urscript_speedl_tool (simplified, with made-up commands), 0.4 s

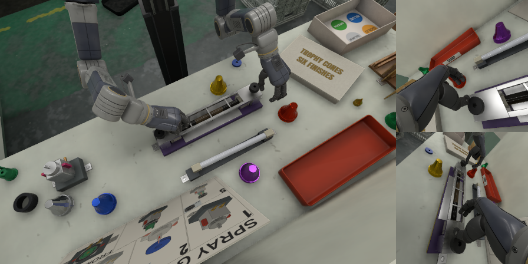R -119 602 285, 0 100 0, 98 0 17, 40, tips 17 23 124, 24 78 125, 6 78 125, -10 40 66, -21 39 60. L 212 601 411, 0 100 0, -63 0 78, 37, tips 15 -26 124, 24 -79 126, 6 -78 125, -10 -40 66, -21 -39 59. Base. Camera 697, -5 92 40, 100 5 0

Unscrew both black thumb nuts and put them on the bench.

right: speedl(in_tool([-0.025, -0.058, 0.001, 0.01, -0.01, 0.19]), a=5)
right: rq_move(128)
right: set_thumb([-0.012, -0.016, 0.000])
right: set_index([0.000, 0.000, 0.000])
right: set_middle([0.000, 0.000, 0.000])
right: set_ring([0.000, 0.000, 0.000])
right: set_little([0.000, 0.000, 0.000])
left: speedl(in_tool([0.026, 0.057, -0.001, 0.01, 0.01, 0.23]), a=5)
left: rq_move(124)
left: set_thumb([-0.001, 0.018, 0.002])
left: set_index([0.000, 0.000, 0.000])
left: set_middle([0.000, 0.000, 0.000])
left: set_ring([0.000, 0.000, 0.000])
left: set_little([0.000, 0.000, 0.000])
set_base([-0.001, 0.001, 0.000])
